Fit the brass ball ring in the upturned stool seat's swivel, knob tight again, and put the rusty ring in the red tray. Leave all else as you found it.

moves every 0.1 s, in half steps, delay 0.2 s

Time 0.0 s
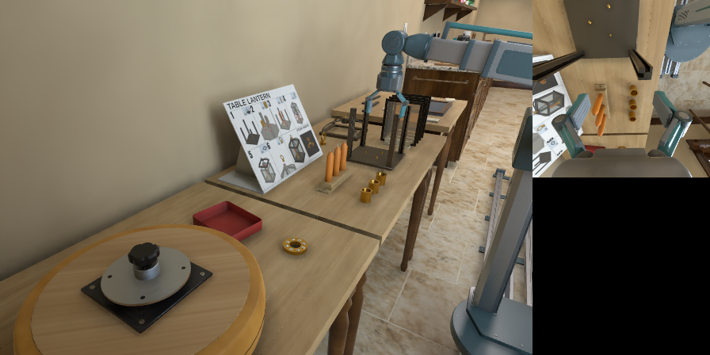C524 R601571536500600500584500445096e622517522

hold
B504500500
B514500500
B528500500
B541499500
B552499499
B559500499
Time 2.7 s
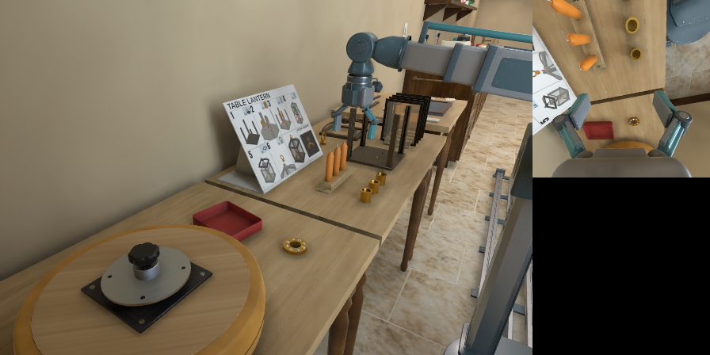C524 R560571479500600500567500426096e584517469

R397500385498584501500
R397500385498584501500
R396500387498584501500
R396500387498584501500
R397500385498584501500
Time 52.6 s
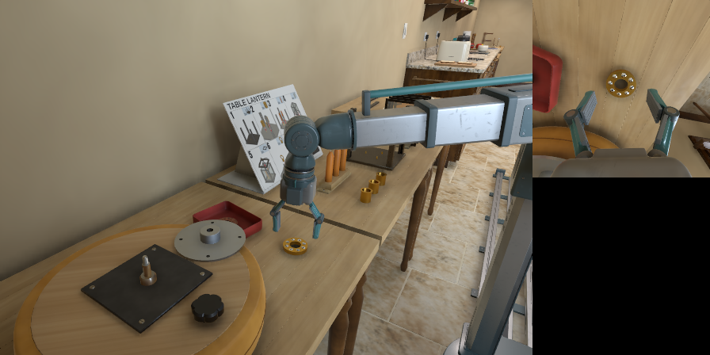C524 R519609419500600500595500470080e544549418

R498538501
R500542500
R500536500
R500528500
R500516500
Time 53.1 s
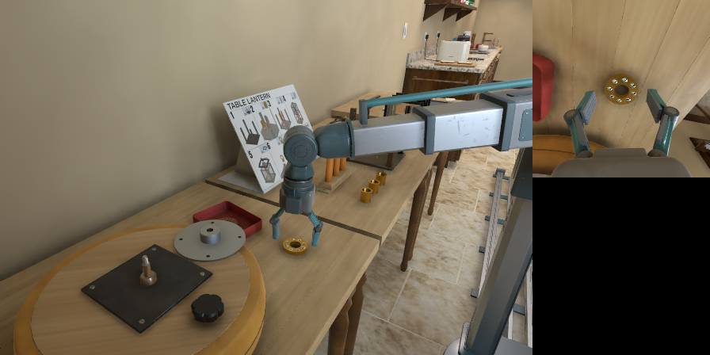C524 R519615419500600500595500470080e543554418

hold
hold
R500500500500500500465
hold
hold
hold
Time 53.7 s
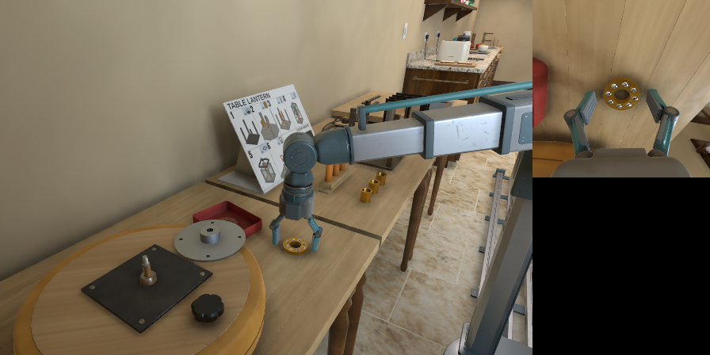C524 R518618419500600500595500470080e543557418

hold
hold
hold
hold
R500482500
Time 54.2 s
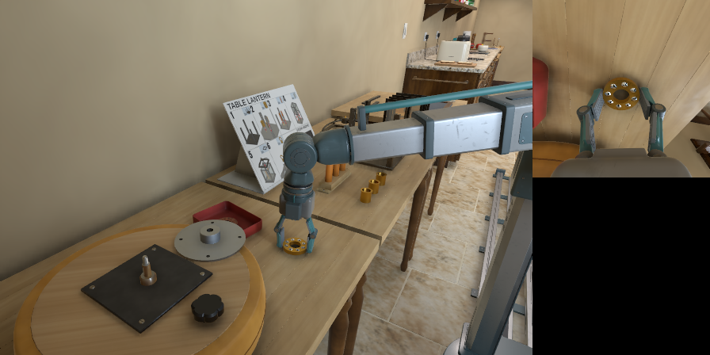C524 R519618419500600500595500470057e543557418

R500460500
R500422500
R499392498
R493372493
R484366486
R469370475
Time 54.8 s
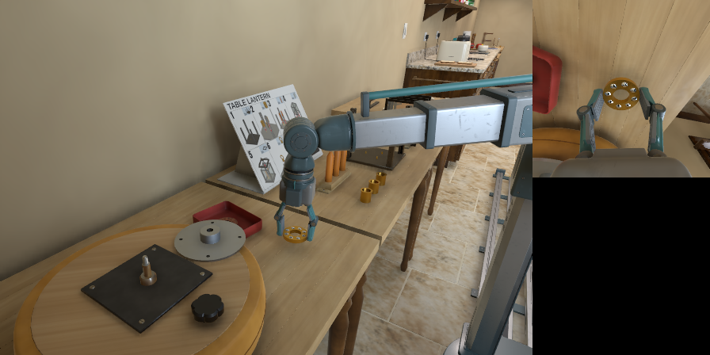C524 R518607419500600500595500470057e544547418

R454380463
R436400446
R422422431
R407450419
R400472412
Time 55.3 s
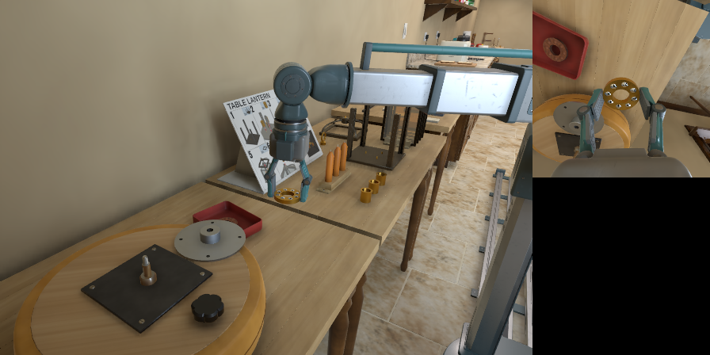C524 R511580413500600500595500470057e537524412

R395488411
R395494411
R395498411
R396500410
R395502408
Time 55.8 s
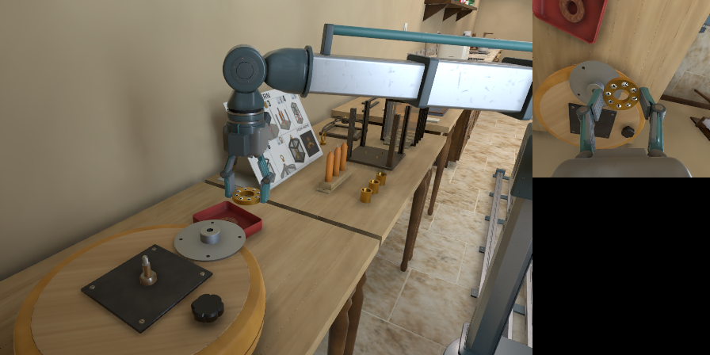C524 R490573395500600500595500470057e515518397

R396502410
R396504410
R399510413
R412518423
R429524439
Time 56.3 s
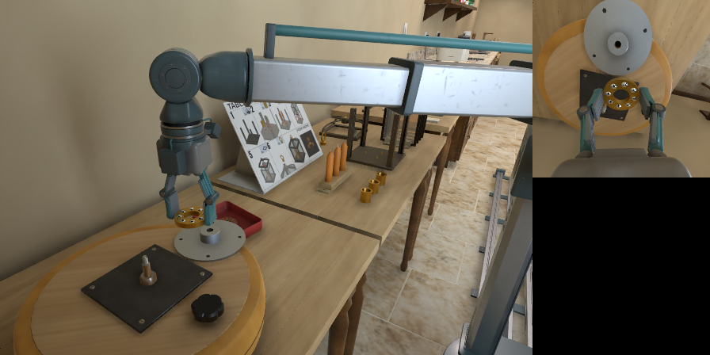C524 R467574375500600500595500470057e492518379

R455524460
R476522477
hold
R496506498
hold
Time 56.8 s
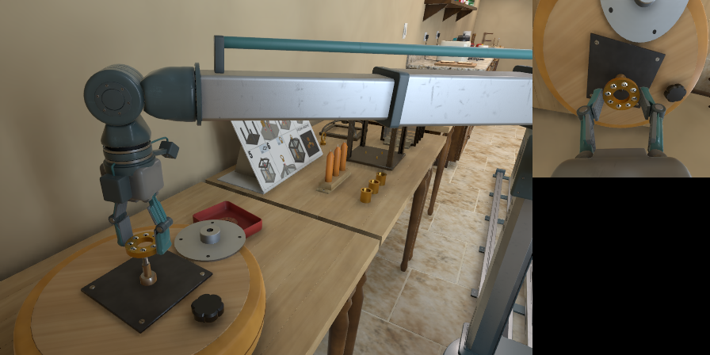C524 R453578363500600500595500470057e478522368

hold
R500516500
R500532500
R502552499
R502560499
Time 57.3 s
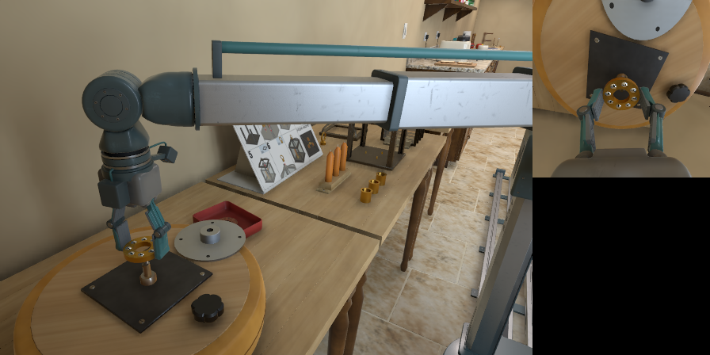C524 R453580363500600500595500470057e477524368

R502554499
R500542500
R500530500
R501524502500500500514
R500514500
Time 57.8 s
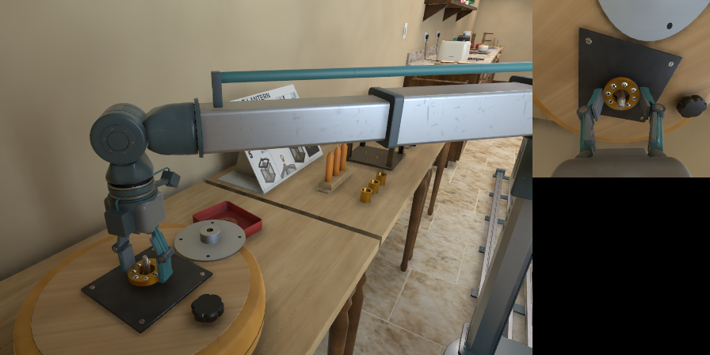C524 R453591363500600500595500470057e477534368

hold
hold
hold
hold
hold
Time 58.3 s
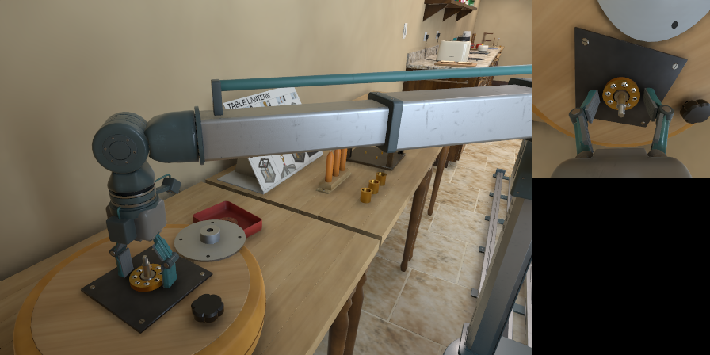C524 R453594363500600500595500470071e477536368

hold
R500486500
R501468502
R507440510
R515422523
R532422549
R546438570500500500490
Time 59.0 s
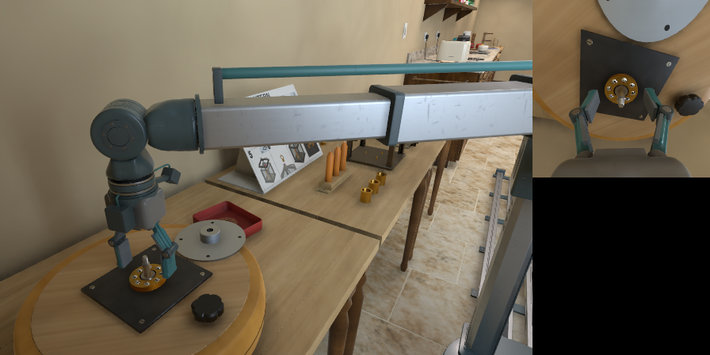C524 R453587363500600500595500470072e478532368

R559462591
R564484599
R565500601
R564512595
R553526578
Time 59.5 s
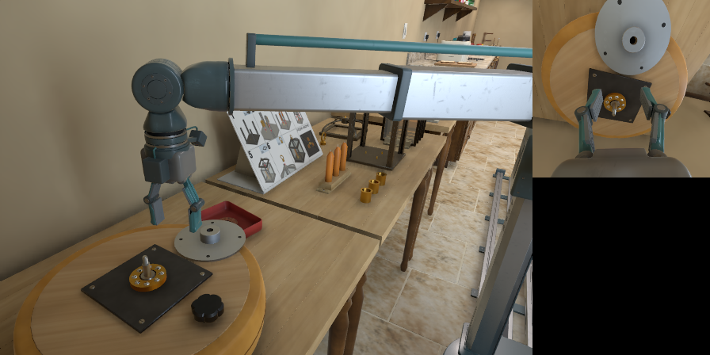C524 R464577380500600500595500470062e488522382

R537534557
R521534532
R510528515
R504518507
hold
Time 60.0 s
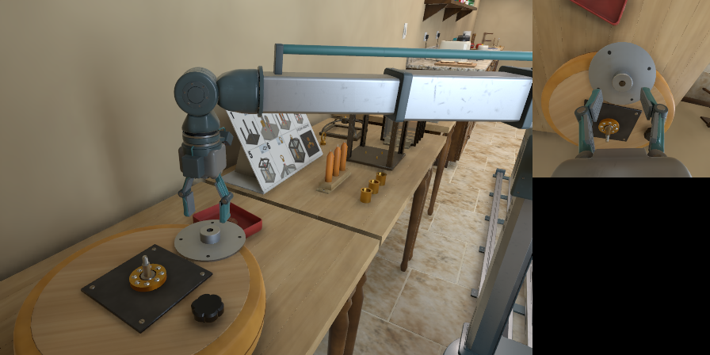C524 R473583393500600500595500470061e498526395

hold
hold
R499512498
R499524498
R499538498
R500542500
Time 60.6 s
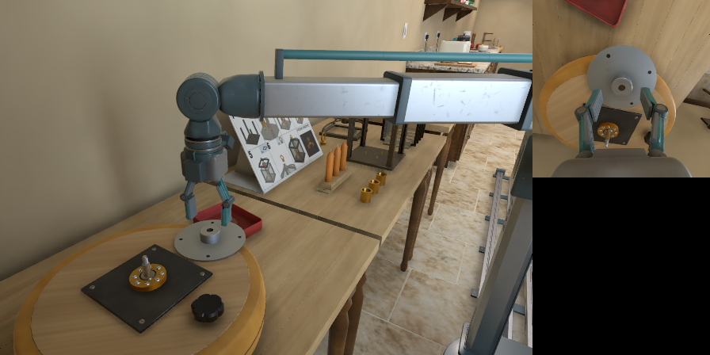C524 R474585394500600500595500470061e499528396

R500538500
R500528500
R500514500
hold
hold
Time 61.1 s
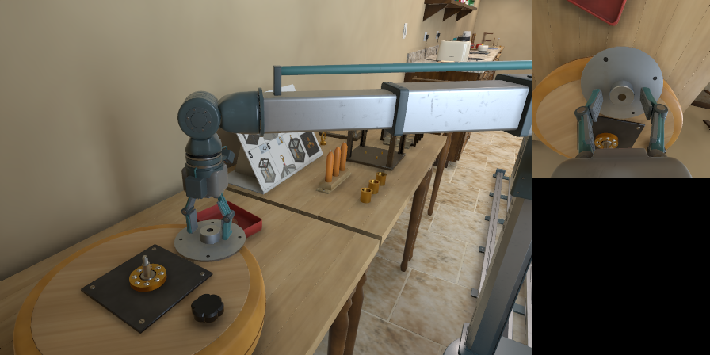C524 R473593394500600500595500470062e499535396

R500500500500500500464
hold
hold
hold
hold
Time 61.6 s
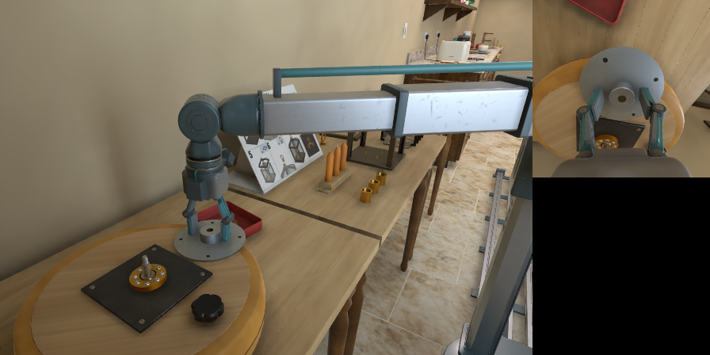C524 R473593394500600500595500470053e499536396

hold
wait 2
R500484500
R500464500
R498428497
R495402492
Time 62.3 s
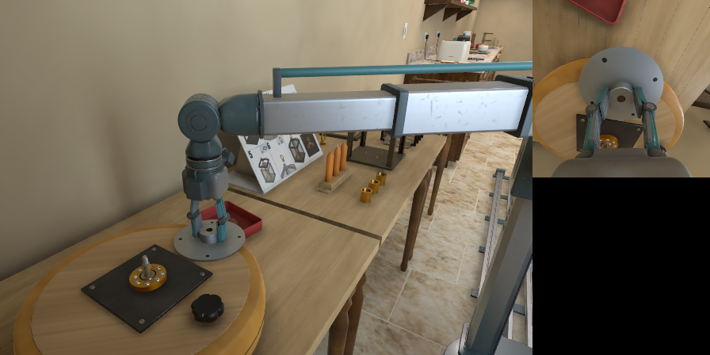C524 R473593394500600500595500470039e499536396

R482400471500498500500
R467418450500494500500
R450450423500492500500
R438474404500490500500
R431492394500488500500
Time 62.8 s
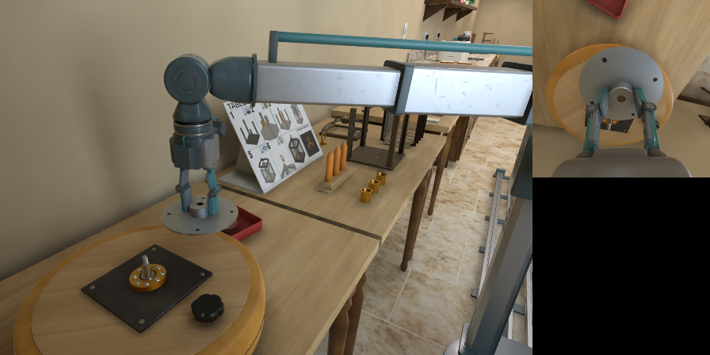C524 R470575389500600500596500472039e496521392

R431500394500488500500
R440506408500490500500
R453512428500492500500
R471516455
R484516475
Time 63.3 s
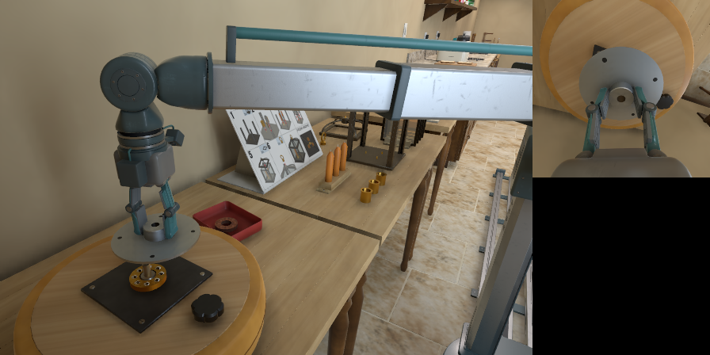C524 R456575367500600500598500480039e481519373

hold
hold
hold
hold
hold
hold
